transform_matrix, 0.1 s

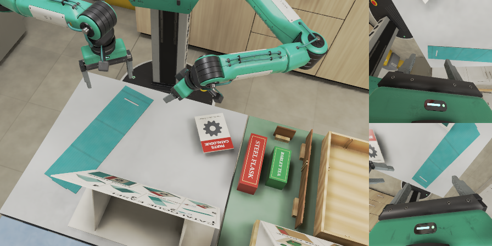R 598 -54 270, 1 1 -100, 49 -87 -1, 110. L 510 128 145, -23 -47 -85, 87 -49 3, 78. Base. Camera 1236 230 1053, -56 -5 -83, -16 99 5
right matrix: 0.870 0.493 0.010 0.598 0.493 -0.870 0.011 -0.054 0.014 -0.005 -1.000 0.270; gripper: 0.110
left matrix: 0.432 0.871 -0.234 0.510 0.732 -0.490 -0.473 0.128 -0.526 0.033 -0.850 0.145; gripper: 0.078
base: 0.000 0.000 0.000

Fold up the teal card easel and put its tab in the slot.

right matrix: 0.690 0.724 0.011 0.628 0.723 -0.690 0.024 -0.091 0.025 -0.009 -1.000 0.240
left matrix: 0.397 0.888 -0.232 0.518 0.741 -0.460 -0.490 0.100 -0.542 0.023 -0.840 0.137; gripper: 0.070
